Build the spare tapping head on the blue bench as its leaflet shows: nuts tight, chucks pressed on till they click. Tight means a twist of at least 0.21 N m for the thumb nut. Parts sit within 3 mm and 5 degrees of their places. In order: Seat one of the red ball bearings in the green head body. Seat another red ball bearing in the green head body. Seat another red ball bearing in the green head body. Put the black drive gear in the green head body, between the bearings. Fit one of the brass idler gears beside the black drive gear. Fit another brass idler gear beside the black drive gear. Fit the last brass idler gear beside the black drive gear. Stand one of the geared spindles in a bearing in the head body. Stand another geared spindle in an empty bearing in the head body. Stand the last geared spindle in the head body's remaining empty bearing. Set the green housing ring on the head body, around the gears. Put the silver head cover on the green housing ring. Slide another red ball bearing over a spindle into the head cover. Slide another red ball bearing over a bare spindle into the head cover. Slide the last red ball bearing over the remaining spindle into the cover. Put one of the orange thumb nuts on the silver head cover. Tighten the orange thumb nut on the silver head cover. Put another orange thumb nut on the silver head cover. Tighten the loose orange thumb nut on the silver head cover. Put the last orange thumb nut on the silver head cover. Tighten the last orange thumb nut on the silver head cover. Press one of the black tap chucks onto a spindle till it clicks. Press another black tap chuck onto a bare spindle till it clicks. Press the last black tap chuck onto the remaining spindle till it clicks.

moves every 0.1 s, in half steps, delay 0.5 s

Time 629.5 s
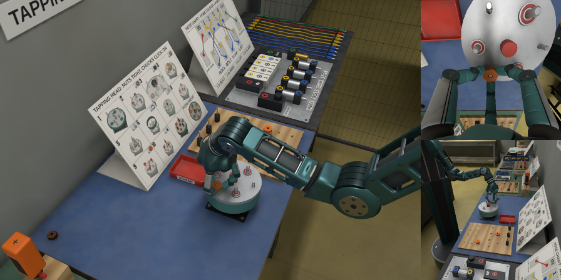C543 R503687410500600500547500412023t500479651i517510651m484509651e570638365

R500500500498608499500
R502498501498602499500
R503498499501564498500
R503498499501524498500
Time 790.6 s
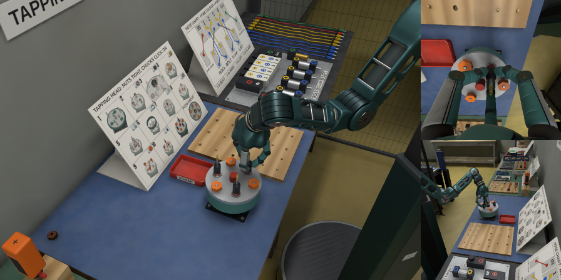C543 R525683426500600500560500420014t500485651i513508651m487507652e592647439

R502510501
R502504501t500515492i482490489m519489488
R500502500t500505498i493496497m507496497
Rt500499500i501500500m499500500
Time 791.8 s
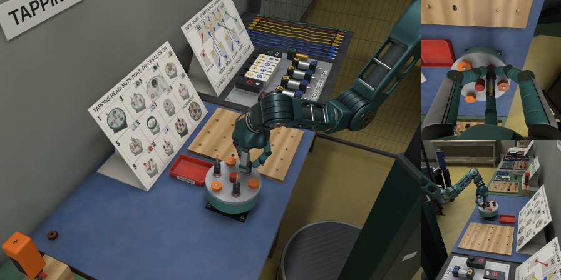C543 R525683426500600500560500420018t500483652i515509651m485509652e592647439

R500478500500488500500i502501501m499501501
R500454500500478500500
R500428500500472500500t500499500
R500408500500472500500t500497500i503502500m498501500
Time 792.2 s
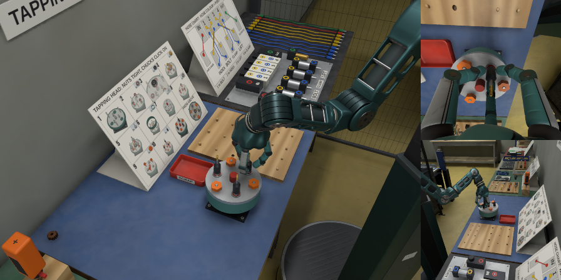C543 R525684426500600500560500420025t500480652i518510651m482511652e592647439

R499398502500472500500t500491500i507504500m493504500
R500402500500472500500t500487500i512507500m488507500
R500418500501470498500t500484500i515508500m485509500
R499440502501472498500t500487500i512507500m488507500
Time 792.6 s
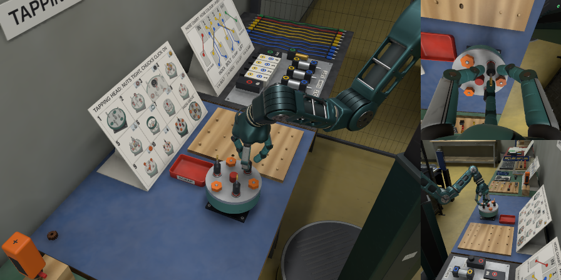C543 R525677426500600500568500427028t500478652i519511652m481511653e592647439

R499466502500484500500
hold
hold
hold
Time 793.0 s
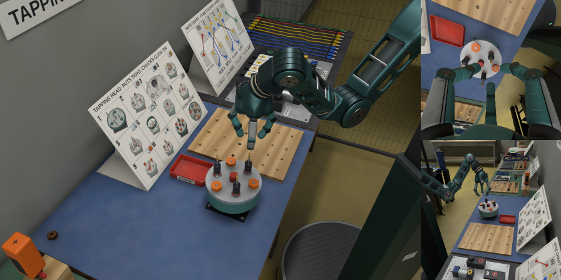C543 R525656426499600500582500443048t500467652i528516652m472516653e586642437

hold
hold
hold
hold
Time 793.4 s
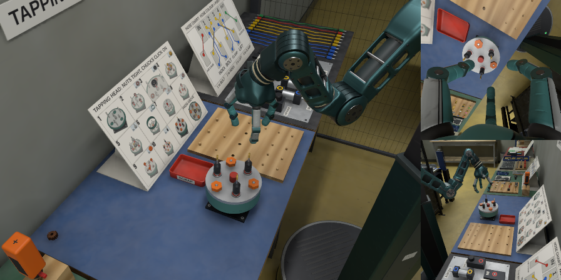C543 R525650426500600500588500452070t500457652i537521652m463521653e582640436

hold
hold
hold
hold
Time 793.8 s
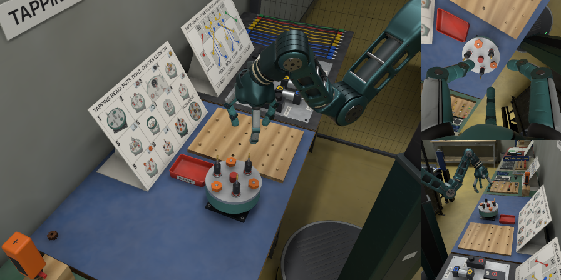C543 R525650426500600500587500452070t500457652i537522652m463521653e582640436

hold
hold
hold
hold
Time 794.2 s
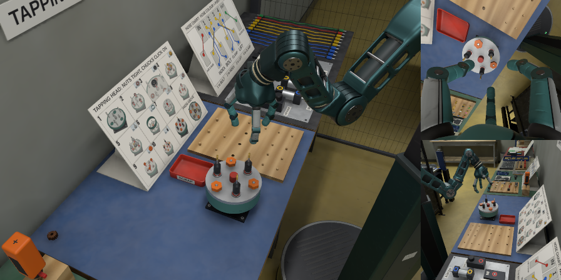C543 R525650426500600500587500452070t500457652i537522652m463521653e582640436

done
